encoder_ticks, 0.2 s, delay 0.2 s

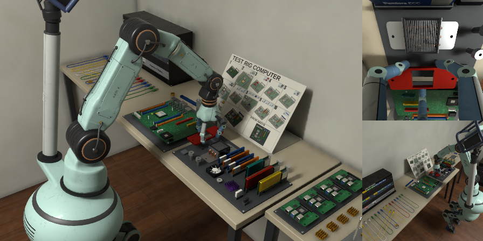R joints 5 16 106 1 46 -156, 446 -40 47, 1 0 -100, -86 50 -1, 70, tips 0 -39 146, 35 20 146, -43 24 147. Torso joints 156. Base. Camera -385 -991 891, 50 69 -52, 81 -59 0
2105,2235,3255,2063,2570,277,70,0,-39,146,35,20,146,-43,24,147,156,0,0,2048

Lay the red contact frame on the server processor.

1986,2206,3262,2031,2592,416,56,0,-38,146,33,22,146,-35,19,146,156,0,0,2048
